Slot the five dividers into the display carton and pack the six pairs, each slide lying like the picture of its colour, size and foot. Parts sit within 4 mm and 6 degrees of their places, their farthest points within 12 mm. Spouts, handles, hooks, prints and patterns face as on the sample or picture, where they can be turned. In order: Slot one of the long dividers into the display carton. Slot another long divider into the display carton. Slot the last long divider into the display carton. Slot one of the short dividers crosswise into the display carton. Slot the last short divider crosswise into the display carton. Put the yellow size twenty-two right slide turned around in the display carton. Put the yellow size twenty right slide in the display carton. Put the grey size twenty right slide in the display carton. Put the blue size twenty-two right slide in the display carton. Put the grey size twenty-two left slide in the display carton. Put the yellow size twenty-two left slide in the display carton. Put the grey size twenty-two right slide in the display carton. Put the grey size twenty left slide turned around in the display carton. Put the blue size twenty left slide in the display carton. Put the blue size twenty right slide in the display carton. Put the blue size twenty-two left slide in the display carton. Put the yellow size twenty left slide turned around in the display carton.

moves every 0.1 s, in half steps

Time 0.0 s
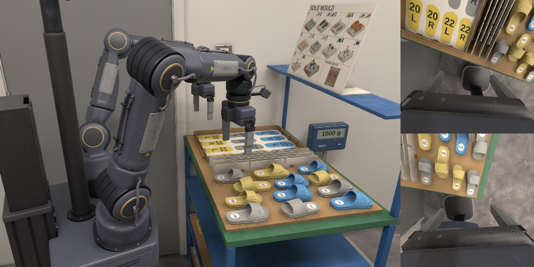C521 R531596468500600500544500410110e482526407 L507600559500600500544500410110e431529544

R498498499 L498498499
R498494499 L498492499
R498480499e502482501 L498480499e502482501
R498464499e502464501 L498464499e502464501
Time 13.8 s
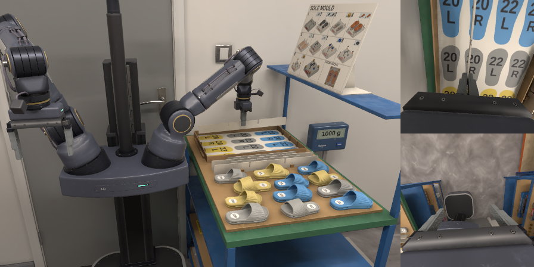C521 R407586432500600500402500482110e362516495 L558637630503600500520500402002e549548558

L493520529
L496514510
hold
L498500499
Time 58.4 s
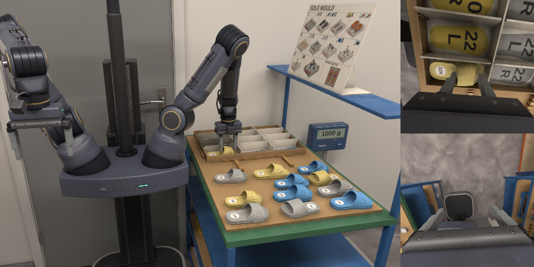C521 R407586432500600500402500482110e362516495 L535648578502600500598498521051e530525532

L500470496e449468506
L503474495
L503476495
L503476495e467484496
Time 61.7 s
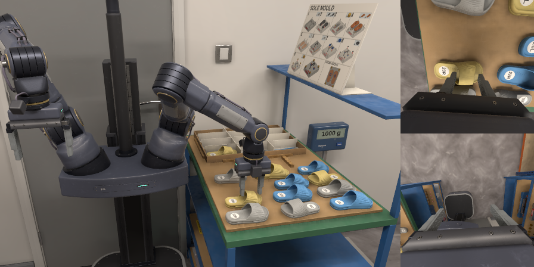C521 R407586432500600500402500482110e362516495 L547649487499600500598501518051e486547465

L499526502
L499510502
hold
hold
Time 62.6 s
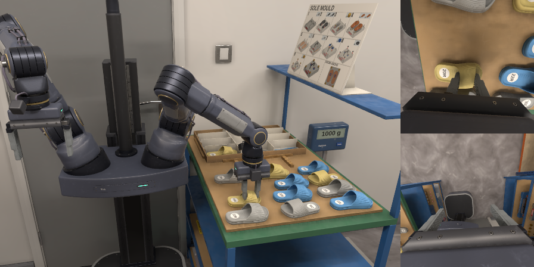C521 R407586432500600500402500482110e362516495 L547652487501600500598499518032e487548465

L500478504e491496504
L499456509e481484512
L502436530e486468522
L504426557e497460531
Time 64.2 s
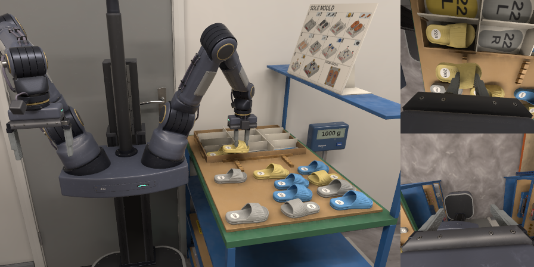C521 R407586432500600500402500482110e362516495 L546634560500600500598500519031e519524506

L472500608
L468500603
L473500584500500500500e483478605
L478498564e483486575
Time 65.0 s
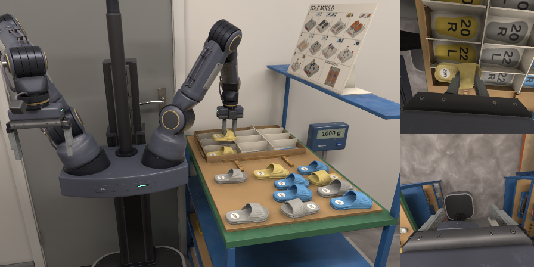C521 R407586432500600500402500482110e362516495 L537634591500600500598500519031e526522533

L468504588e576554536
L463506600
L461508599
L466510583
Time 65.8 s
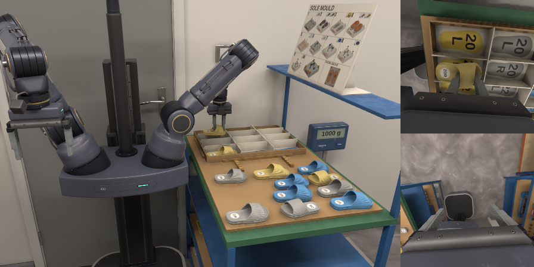C521 R407586432500600500402500482110e362516495 L527638617500600500598500519031e544540552

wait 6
L498500499
hold
hold
L498500499
L498510499500494496500
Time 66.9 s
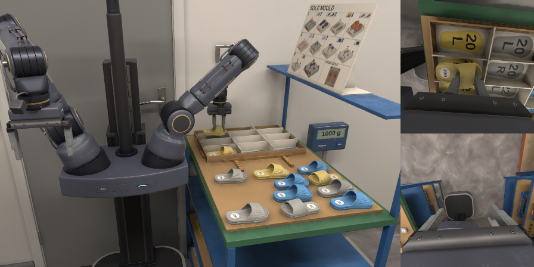C521 R407586432500600500402500482110e362516495 L527638617500600500598500519031e544540552

L500522500503490492500
L497536501
L497546501
L497546501
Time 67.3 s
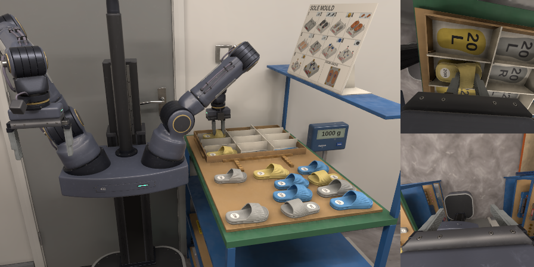C521 R407586432500600500402500482110e362516495 L527646617503600501597497524031e546543555

L500536500500500500517
L500520500
hold
hold
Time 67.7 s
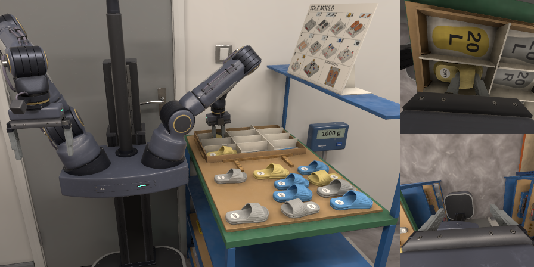C521 R407586432500600500402500482110e362516495 L527651617503600501597497524031e548546557

hold
hold
hold
hold
L498478499
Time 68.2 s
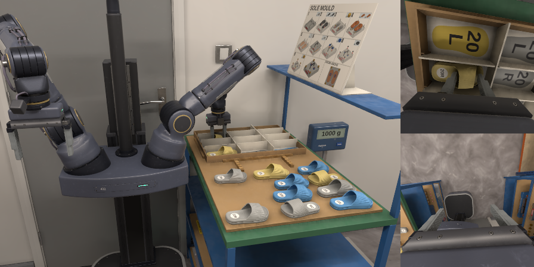C521 R407586432500600500402500482110e362516495 L527651617503600501597497524048e548546557

L499456497498500499503
L503440483
L510438466500500500500
L523454434e462444426
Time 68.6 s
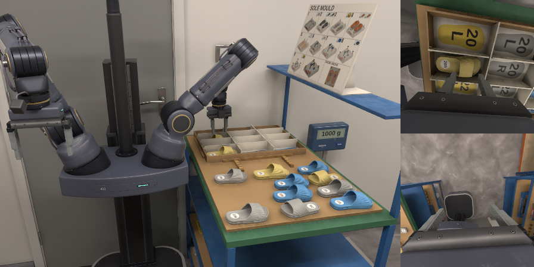C521 R407586432500600500402500482110e362516495 L528640613504600501597496524051e542537550

L533476407
L537492393499502502500
L537498393e415434451
L538502391499504502500e391432485
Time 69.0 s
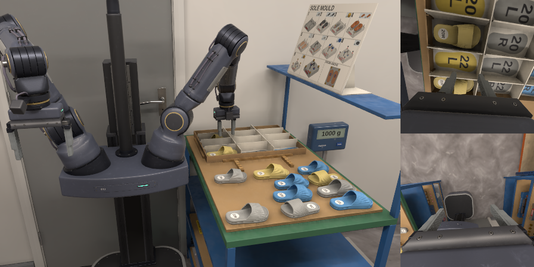C521 R407586432500600500402500482110e362516495 L536637592503600501597497523051e529524536

L537502393e380438526
L536500395497502501500e391456549
L535498397497502501500e422476545
L530500393499504502500
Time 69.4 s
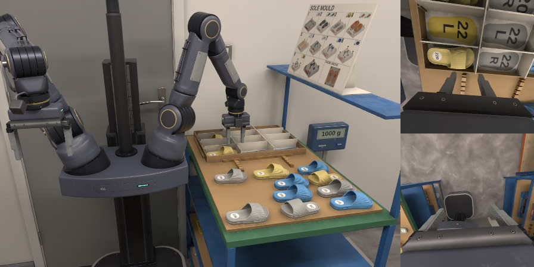C521 R407586432500600500402500482110e362516495 L544637570502600500598498520051e507515543

L524500392
L514500388499502502500
L503500386
L485500389499502502500
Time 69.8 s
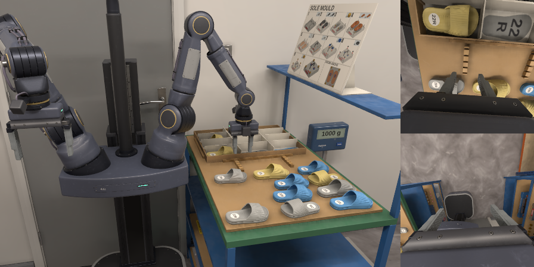C521 R407586432500600500402500482110e362516495 L547637546501600500598499518051e503514545

L469500400
L460508420497500501500
L465518447
L478520474
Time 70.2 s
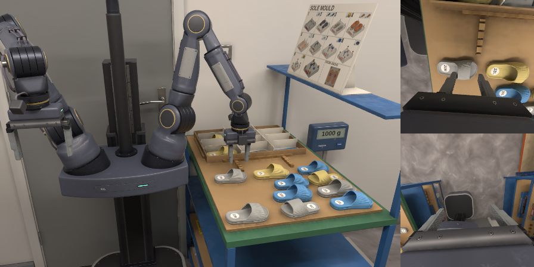C521 R407586432500600500402500482110e362516495 L541639529500600500599500517051e503514546

L492514490
L497508498
hold
hold
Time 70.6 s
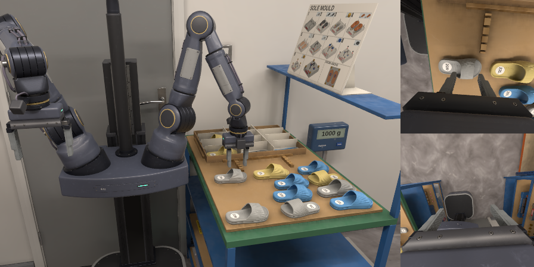C521 R407586432500600500402500482110e362516495 L540642527500600500599500517051e506514544

hold
hold
hold
L501520503
L500540504500502500500
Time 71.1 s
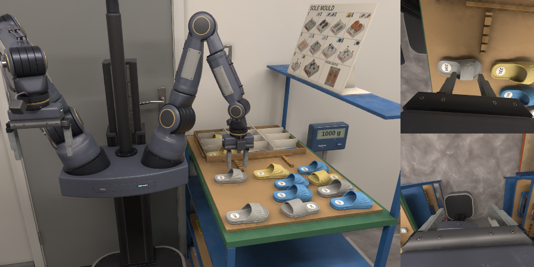C521 R407586432500600500402500482110e362516495 L540644527500600499599500517051e507515543

L500546504
L501540503500500500479
L499526502
hold
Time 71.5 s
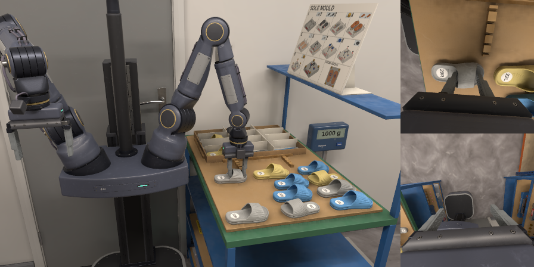C521 R407586432500600500402500482110e362516495 L540652528500600500599500517039e518518535

hold
L499498502
L499500502
hold
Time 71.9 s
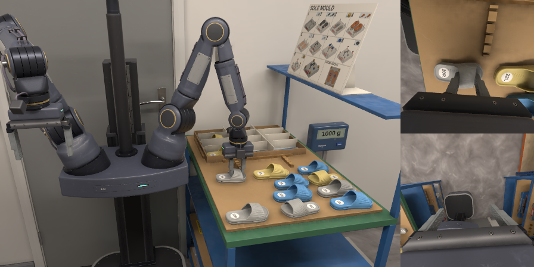C521 R407586432500600500402500482110e362516495 L540652528500600500599500517033e518518535

L499498502500500500496
hold
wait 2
L499478502
L501456510
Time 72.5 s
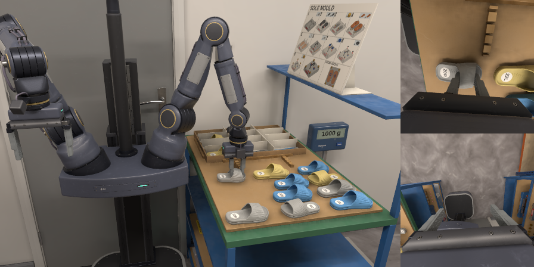C521 R407586432500600500402500482110e362516495 L540650528500600500599500517031e516517537

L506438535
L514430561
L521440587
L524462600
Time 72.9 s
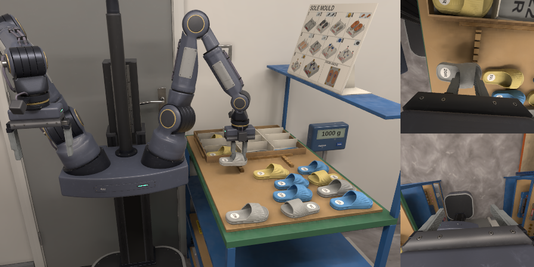C521 R407586432500600500402500482110e362516495 L543637539500600499599500517031e500513547

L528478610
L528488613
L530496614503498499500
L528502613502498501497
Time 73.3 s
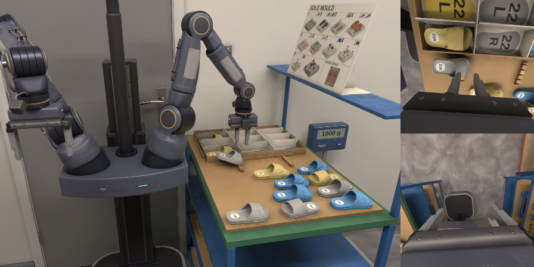C521 R407586432500600500402500482110e362516495 L549634562500600499598500518030e503514545

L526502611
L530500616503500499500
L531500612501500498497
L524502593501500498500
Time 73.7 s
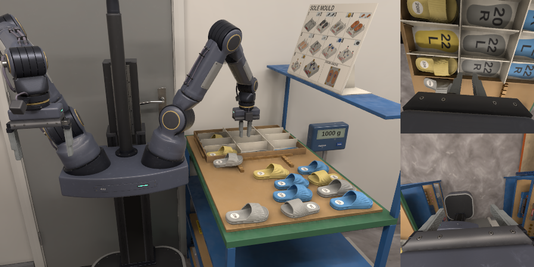C521 R407586432500600500402500482110e362516495 L555634586499600500598501519024e528524534

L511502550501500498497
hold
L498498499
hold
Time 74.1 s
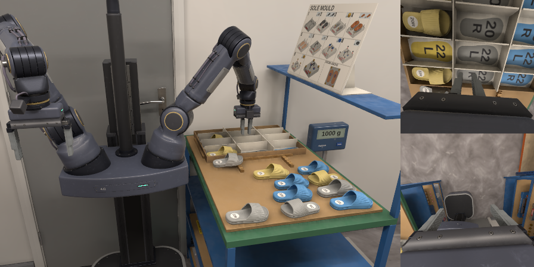C521 R407586432500600500402500482110e362516495 L557634592500600500598500519021e534528535

hold
hold
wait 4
L490498486500500500530
L480498468499502497500
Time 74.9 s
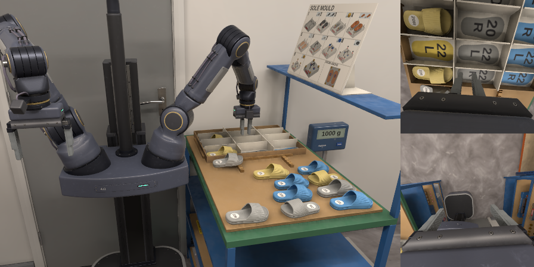C521 R407586432500600500402500482110e362516495 L555634590500600500598500518021e533527535

L467498444499506494500
L458496428501508491500
L451498417502510489500
L452500415500512488500
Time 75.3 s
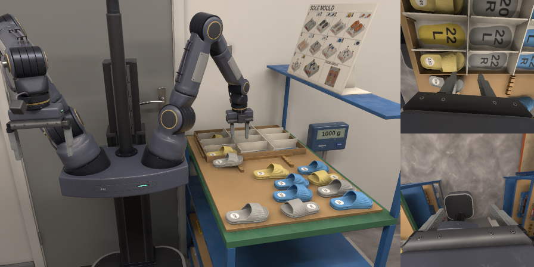C521 R407586432500600500402500482110e362516495 L547634574507600500599493512051e509515541

L455502417501512487500
L458502424502510489500
L464506437502506494500
L475510458
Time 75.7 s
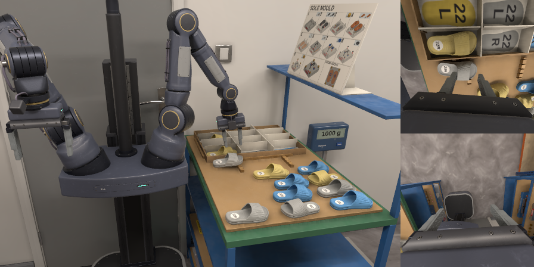C521 R407586432500600500402500482110e362516495 L539635560514599501599486506051e489512548

L486512477500500500500
L493510489
hold
hold
hold
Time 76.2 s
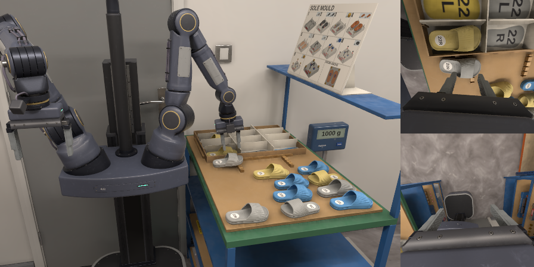C521 R407586432500600500402500482110e362516495 L537637557514599501599486506051e490512548

hold
hold
Le503500492
Le506498483
Le508498479
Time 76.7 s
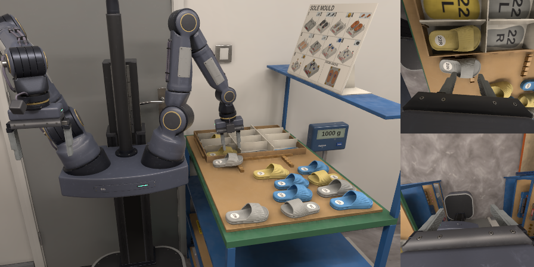C521 R407586432500600500402500482110e362517495 L537637557514599501599486506051e490512546

Le511498479
Le511498479
Le510498480
L499504502e515500484
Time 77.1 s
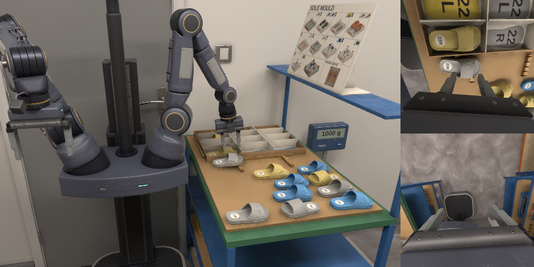C521 R407586432500600500402500482110e362516495 L537637557514599501599486506051e492512542

L501516503500502500500e531504491
L503530502
L507542500
L509544501
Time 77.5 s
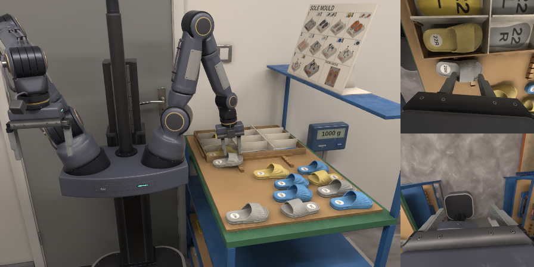C521 R407586432500600500402500482110e362516495 L538644557514599501599486505051e502513541

L505536503
L502524504501500498479
L501512503
hold
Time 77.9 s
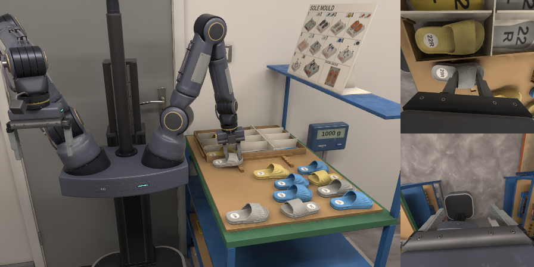C521 R407586432500600500402500482110e362516495 L539649558514599502599486505037e513516540

L499500502
hold
hold
hold
hold
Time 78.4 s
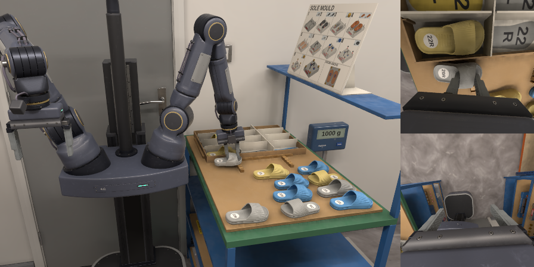C521 R407586432500600500402500482110e362516495 L539649558514599502599486505032e513516540

hold
L500482500
L500462500
L505440515
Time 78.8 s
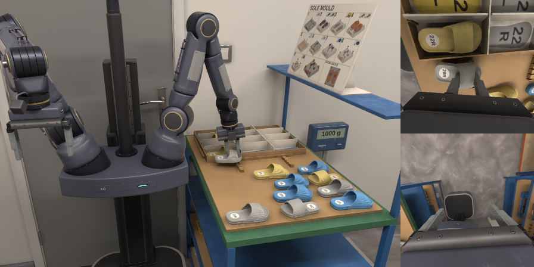C521 R407586432500600500402500482110e362516495 L539644558514599501599486505031e506514541

L512424534e411480498
L521432563501498503500
L530458588498496506500
L537486602497494508500
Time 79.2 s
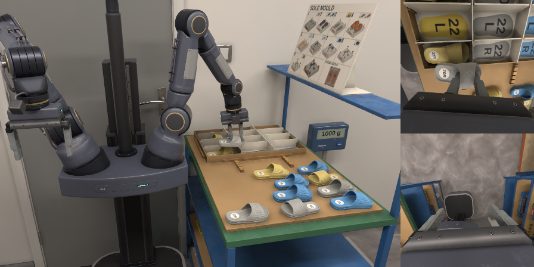C521 R407586432500600500402500482110e362516495 L544632572512599501599488507031e498512541

L542498609497492508500
L542504609500492507500
L539506607500492507500
L539506607500492507500
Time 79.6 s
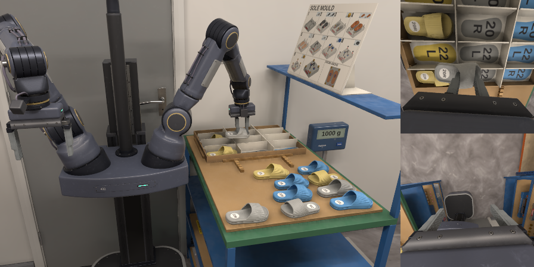C521 R407586432500600500402500482110e362516495 L553633595506600500599494513031e524521540

L539506607500492507500
L539508607498492506500
L539510607498494506500
L532514589500496504500
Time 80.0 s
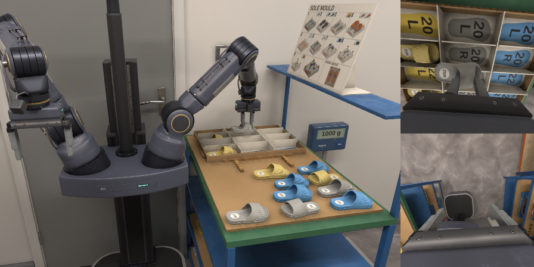C521 R407586432500600500402500482110e362516495 L562635617500600499598500518031e543538549

L524518567
L516516538503498499500
L505512518
L501506506
